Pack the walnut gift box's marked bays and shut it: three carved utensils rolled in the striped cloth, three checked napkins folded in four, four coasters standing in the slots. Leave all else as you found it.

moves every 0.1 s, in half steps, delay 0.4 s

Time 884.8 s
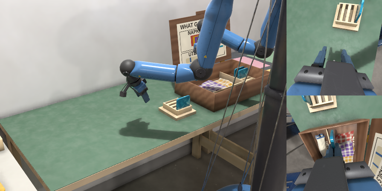C526 R586674702500600500442500581008e653635664 L504689639529584545561520423050e565635597

R575510548
R576510546
R576510544
R579510541
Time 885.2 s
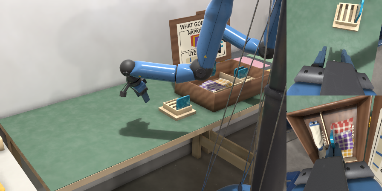C526 R601675715500600500442500581008e659636663 L504689639529584545561520423050e565635597

R580510539
R580510539
R579512541
R579512543
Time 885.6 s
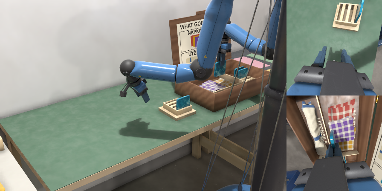C526 R618678725499600500442500581008e663636662 L504689639529584545561520423050e565635597

R576510546
R573510550
R574510552
R573510554
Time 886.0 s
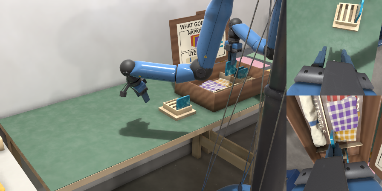C526 R635680734499600500442500581008e665636661 L504689639529584545561520423050e565635597

R570518553
R563526547
R539528529
R512528510
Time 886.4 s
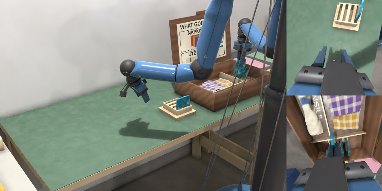C526 R652683744499600500442500581008e666636666 L504689639529584545561520423050e565635597

R500528500
R499524497
R498520499
R500520500
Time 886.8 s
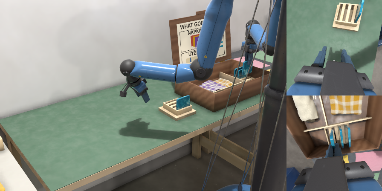C526 R665688753499600500442500581008e667635674 L504689639529584545561520423050e565635597

R502520501
R500520500
R500520500
R501522498
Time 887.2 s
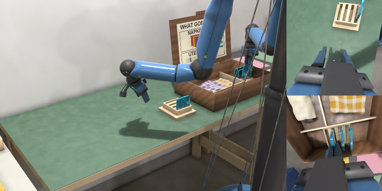C526 R665694753500600500442500581008e667635673 L504689639529584545561520423050e565635597

R501520498
R501518498
R501514498
R500510500
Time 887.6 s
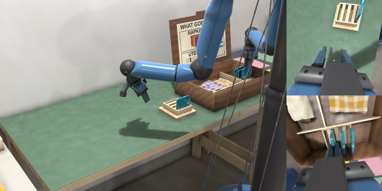C526 R665699754500600501442499581008e667635673 L504689639529584545561520423050e565635597

hold
R501500498
hold
hold
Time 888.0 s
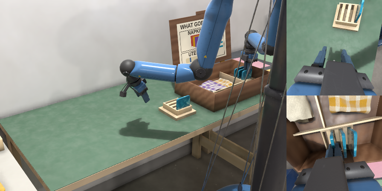C526 R665703754500600501442499581008e667635674 L504689639529584545561520423050e565635597

R501500498498502499509
hold
hold
hold
hold
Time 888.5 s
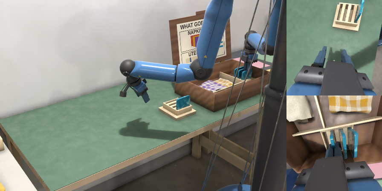C526 R665703754500600501442499581008e667635674 L504689639529584545561520423050e565635597

hold
hold
R499496502
R500490500
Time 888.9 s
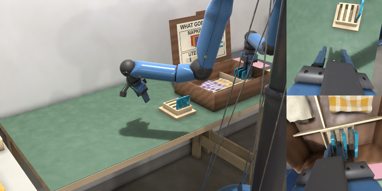C526 R665703753500600500442500582017e667635674 L504689639529584545561520423050e565635597

R500480500
R499470497
R486454490
R469442480
R448448465
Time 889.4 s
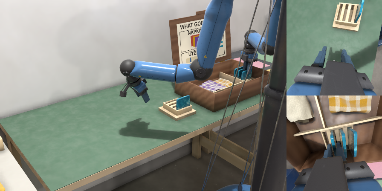C526 R665702753500600500442500582017e667635674 L504689639529584545561520423050e565635597

R433462454
R424480449
R420494448
R420498446
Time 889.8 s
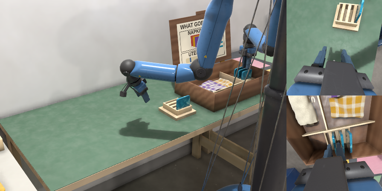C526 R660691750500600500442500582017e667635671 L504689639529584545561520423050e565635597

R421500444
R420500446
R418498446
R418498446
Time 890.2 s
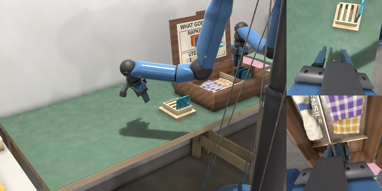C526 R643688739501600500442500582017e665636664 L504689639529584545561520423050e565635597

R420500446
R420500446
R420498446
R424500441
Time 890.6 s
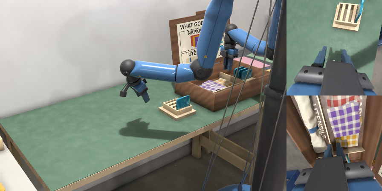C526 R626687727501600500442500582017e666637659 L504689639529584545561520423050e565635597

R428500436
R433500431
R437502426
R440502423
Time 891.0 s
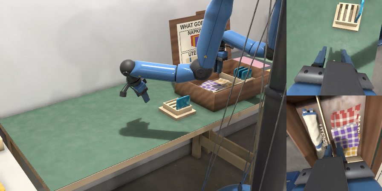C526 R608687716501600500442500582017e664637659 L504689639529584545561520423050e565635597

R441502421
R440502423
R440502423
R440502423
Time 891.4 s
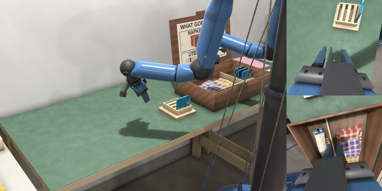C526 R594687700501600500442500582017e662636659 L504689639529584545561520423050e565635597

R440502423
R440502423
R440502423500498500500
R437506426
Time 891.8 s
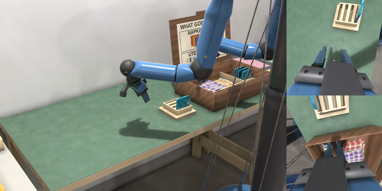C526 R581688683501600500442500582017e657636659 L504689639529584545561520423050e565635597

R437514432
R439528446497500501500
R448540459
R469538478
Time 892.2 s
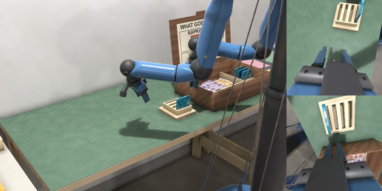C526 R568688667501600501442500581017e648634658 L504689639529584545561520423050e565635597

R490530493
R500526500
R502522501
R501516503
